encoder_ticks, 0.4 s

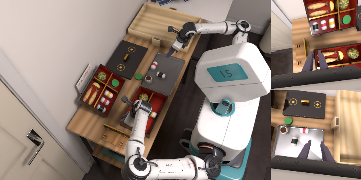R joints 100 85 -87 121 -96 84 40, 434 -390 98, 35 -2 -94, -5 -100 0, 41. L joints 121 34 -116 118 -98 66 84, 492 122 90, 45 -2 -89, -3 -100 1, 20. Torso joints 271. Camera 168 577 1294, 25 -46 -85, -90 -43 -3
3183,3012,1056,3428,960,3009,2500,41,3429,2432,724,3389,935,2802,2998,20,271

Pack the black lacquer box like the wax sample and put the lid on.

3183,3012,1056,3428,959,3010,2500,41,3402,2507,692,3331,876,2763,2912,20,271
